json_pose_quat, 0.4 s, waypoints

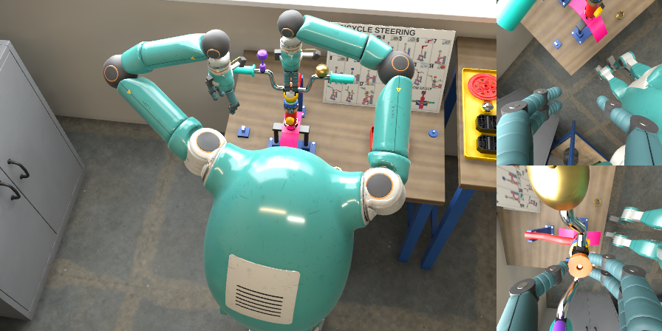R 435 91 378, 0 0 -100, -96 -27 0, 26, tips 0 -23 145, 12 21 146, -12 20 146. L 282 245 421, 0 0 -100, -61 -79 0, 52, tips 0 35 146, 12 -34 146, -12 -34 146. Base. Camera -630 -194 1704, 48 21 -85, 29 -95 -7
{"right": {"position": [0.435, 0.091, 0.378], "rotation": [0.003, -0.798, 0.603, 0.000], "gripper": 0.026, "thumb": [0.000, -0.023, 0.145], "index": [0.012, 0.021, 0.146], "middle": [-0.012, 0.020, 0.146]}, "left": {"position": [0.282, 0.245, 0.421], "rotation": [0.001, -0.947, 0.321, 0.002], "gripper": 0.052, "thumb": [0.000, 0.035, 0.146], "index": [0.012, -0.034, 0.146], "middle": [-0.012, -0.034, 0.146]}, "base": [0.000, 0.000, 0.000]}

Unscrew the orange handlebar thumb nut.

{"right": {"position": [0.433, 0.091, 0.379], "rotation": [0.000, -0.972, 0.233, -0.001], "gripper": 0.028, "thumb": [0.000, -0.025, 0.145], "index": [0.012, 0.022, 0.146], "middle": [-0.012, 0.022, 0.146]}}
